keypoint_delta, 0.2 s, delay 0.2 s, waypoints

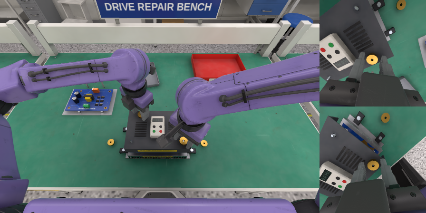R 76 437 172, 0 100 -1, 77 -1 -63, 36. L -69 437 273, 1 100 0, -77 1 64, 36. Base. Head 0 56. Camera 574, 0 82 57, 100 0 0

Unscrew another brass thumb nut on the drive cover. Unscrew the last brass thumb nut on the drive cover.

R501506500520500483480500517 L502506499518500483478501517 B500500500 E496498
